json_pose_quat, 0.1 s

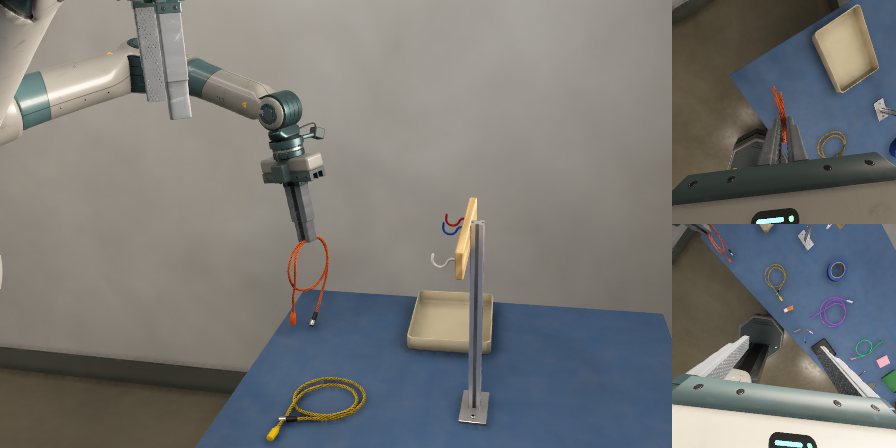R 373 -238 567, 0 0 -100, 0 -100 0, 128. L 687 130 197, 9 -15 -98, 46 -87 18, 9. Camera 205 -1125 714, 38 86 -35, 91 -42 -5
{"right": {"position": [0.373, -0.238, 0.567], "rotation": [0.001, -1.000, 0.001, 0.001], "gripper": 0.128}, "left": {"position": [0.687, 0.130, 0.197], "rotation": [0.085, 0.966, 0.241, 0.024], "gripper": 0.009}}

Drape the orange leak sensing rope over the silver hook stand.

{"right": {"rotation": [0.001, -1.000, 0.001, 0.000]}, "left": {"position": [0.689, 0.113, 0.264], "rotation": [0.114, 0.957, 0.266, 0.033], "gripper": 0.000}}
